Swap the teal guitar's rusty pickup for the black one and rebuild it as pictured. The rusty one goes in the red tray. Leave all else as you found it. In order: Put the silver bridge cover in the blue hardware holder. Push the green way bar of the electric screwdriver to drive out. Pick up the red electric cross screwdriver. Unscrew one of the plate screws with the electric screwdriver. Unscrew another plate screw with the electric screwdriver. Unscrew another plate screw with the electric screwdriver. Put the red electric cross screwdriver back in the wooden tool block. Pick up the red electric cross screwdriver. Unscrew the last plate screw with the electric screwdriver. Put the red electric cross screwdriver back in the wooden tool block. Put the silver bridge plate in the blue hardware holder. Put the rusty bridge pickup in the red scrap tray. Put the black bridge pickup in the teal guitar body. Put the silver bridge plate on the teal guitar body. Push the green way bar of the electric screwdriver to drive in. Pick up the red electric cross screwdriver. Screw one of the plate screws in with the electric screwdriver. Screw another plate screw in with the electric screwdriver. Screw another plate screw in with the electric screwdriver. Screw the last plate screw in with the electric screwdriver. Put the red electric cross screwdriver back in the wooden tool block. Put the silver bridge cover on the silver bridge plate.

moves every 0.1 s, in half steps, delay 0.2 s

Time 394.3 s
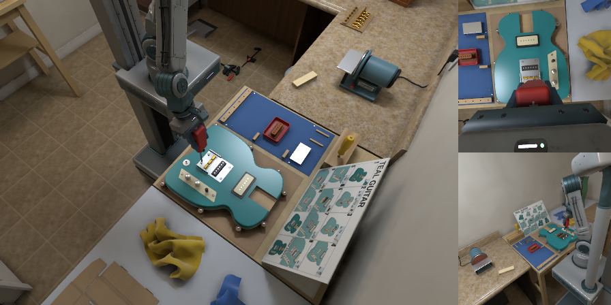C561 R482697371527595481442500419042e468584449

R498512502
R500514500
R500514500
R500516500
hold
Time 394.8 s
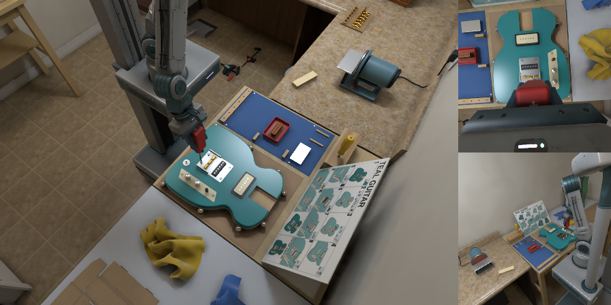C561 R481699371527594481442500419042e469585448

hold
R502516500
R502518500
hold
hold
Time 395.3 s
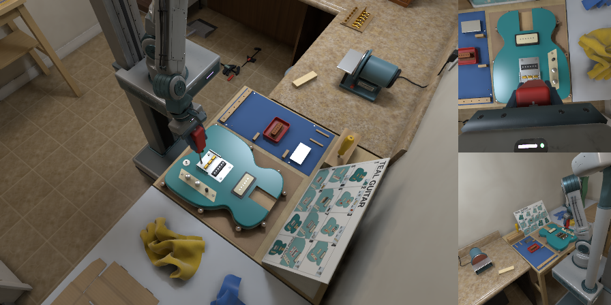C561 R481699371527594481442501419042e469585447

R502518500
hold
R502518500
hold
R502518500
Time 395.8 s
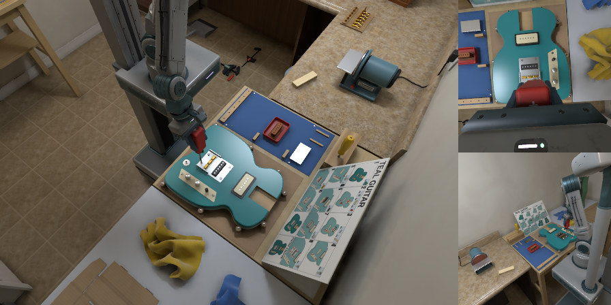C561 R481700371527594481442500419042e470585447

hold
R500518500
Re521508493
R502518500
hold
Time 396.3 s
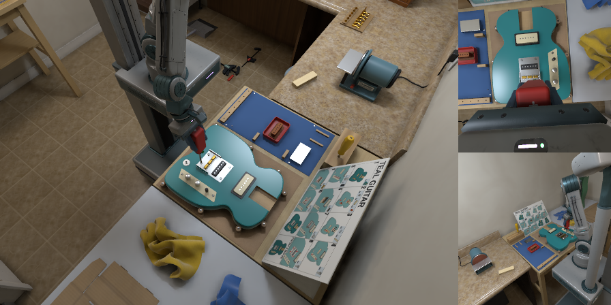C561 R481700371528594481442501419042e471585447

R502518500
hold
hold
R502518500
hold
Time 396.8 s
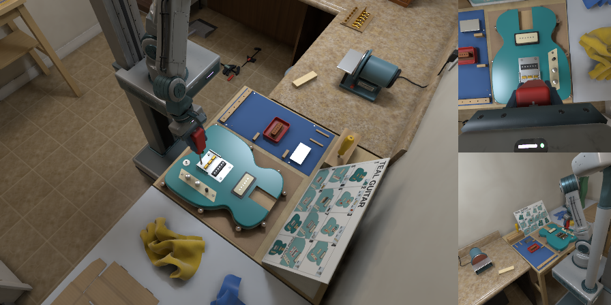C561 R481701371527594481442501419042e472586446

hold
hold
hold
hold
hold
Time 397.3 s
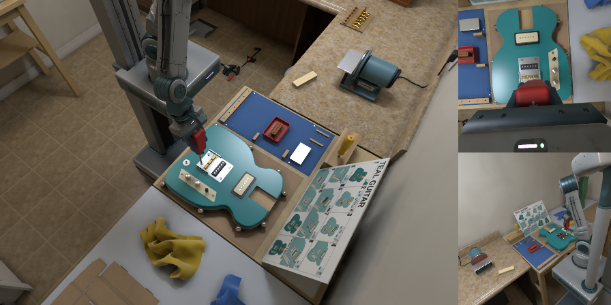C561 R481701371527594481443500418041e472586446

hold
hold
hold
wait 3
R500506500502500502500
R500502500502496502500
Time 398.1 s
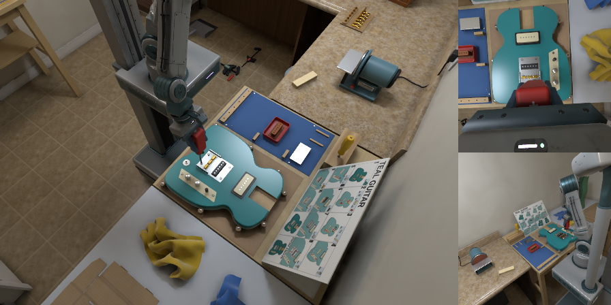C561 R481701371527594481443500418042e472586446

R500498500500490502500
R500492502500486500500
R501476504500490500500
R505464507
R519474525500506500500
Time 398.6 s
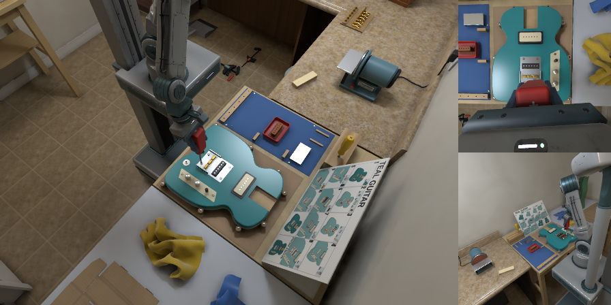C561 R482700371528595484450500414042e470585447

R531490539500514500500
R533500539500514500500
R524500530502510500500
R512500516502506500500
R503500505
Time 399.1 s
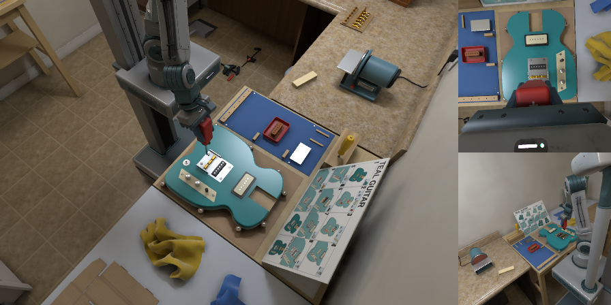C561 R488696379527595482443500418042e463582455

hold
hold
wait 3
R498502500
R498508502
R498512502
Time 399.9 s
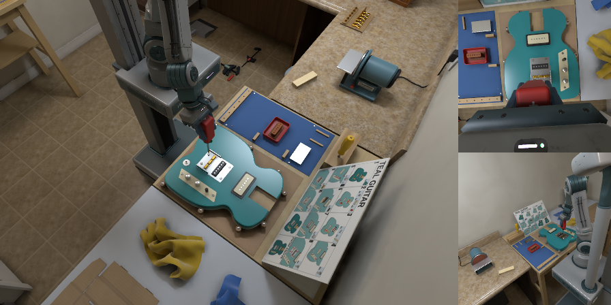C561 R488696380526595482442500419042e463582455

R498512500
R500512500
R500514500
R502516500
hold
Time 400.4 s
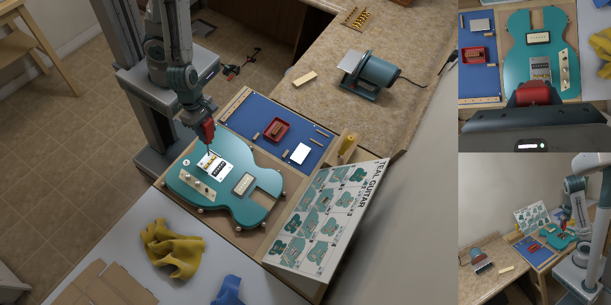C561 R488699380527595482442501419042e465582454

R502516500
R502518500
hold
R502518500
R502518500
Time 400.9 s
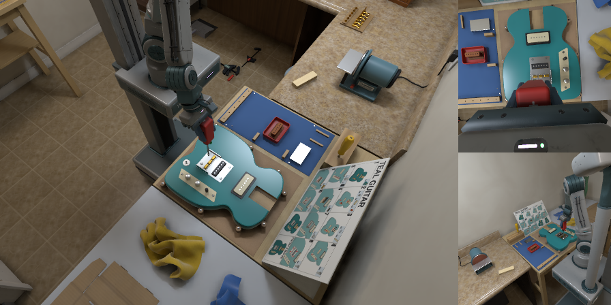C561 R488699380527595482442501419042e465583453

hold
R502518500
R502518500
R502518500
R502518500
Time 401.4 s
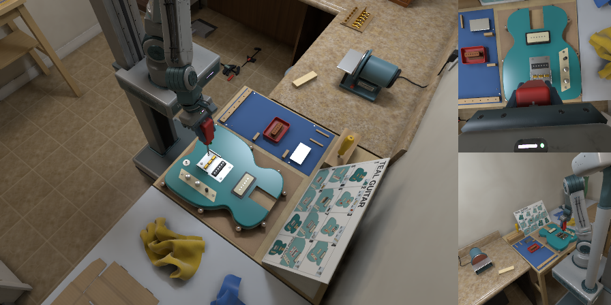C561 R488700380527595482442501419042e466583453

hold
R502518500
R502518500
hold
R502518500
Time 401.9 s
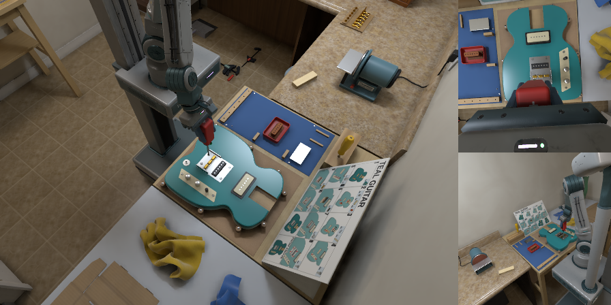C561 R488700380527595482442501419042e466583453

hold
R502518500
hold
R504518501
hold
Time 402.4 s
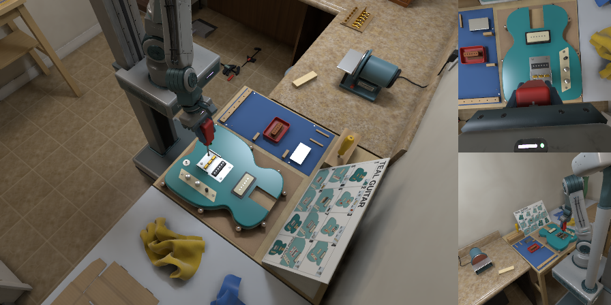C561 R488701380527595482442501419042e467583452

hold
R502516500
R502514500498500500500
hold
hold
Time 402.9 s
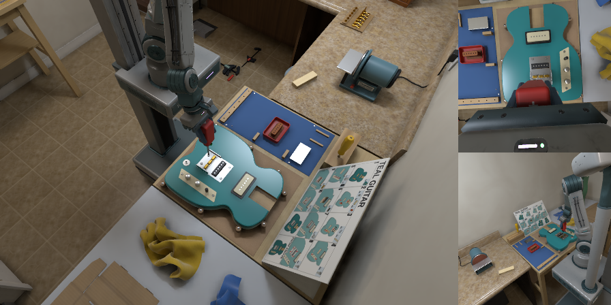C561 R488701380527595482443501418041e467583452

hold
hold
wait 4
R500508500500500500500
R500502502498496500500
R500498502498490500500
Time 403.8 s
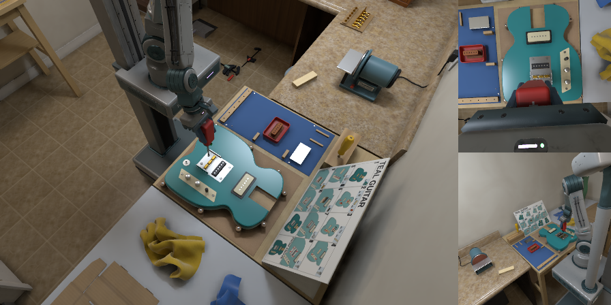C561 R488701380527595482443501418042e467583452

R502492502498484500500
R506474503
R518458504e472492525
R548462515e490496527
R582478521502502500500e517502523
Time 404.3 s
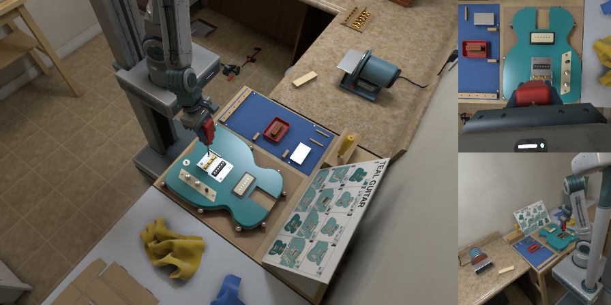C561 R489698380528594483450500413042e462582454

R602490524
R605494526500502500500
R605494526
R605494526500502500500
R605494526500502500500
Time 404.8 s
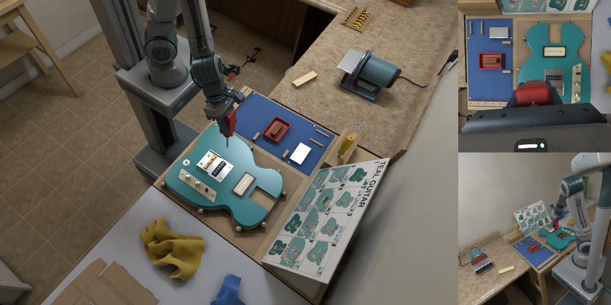C561 R512694386528595483449500414042e471584461

R605494526500504500500e564528533
R603492526e566532533
R605494526500502498500e564534531
R605494526500502498500
R603494526
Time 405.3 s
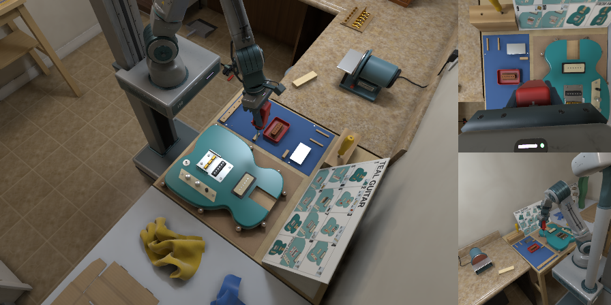C561 R540692393527595483447500415042e488591469

R603492526498502500500
R605492526500502500500
R605494526500502500500
R604494524500502498500e558552516
R604494524500502498500e557554514
